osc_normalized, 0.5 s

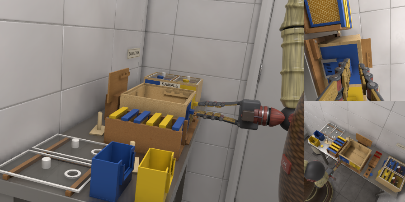R 393 -301 105, 98 -18 -8, 6 -8 99, 19. Base. Camera 444 682 349, 13 -96 -24, -98 -15 11

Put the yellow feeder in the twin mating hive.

[0.079, 0.331, 0.066, 0.615, 0.285, -0.321, 0.70, 0.000, 0.000, 0.000]
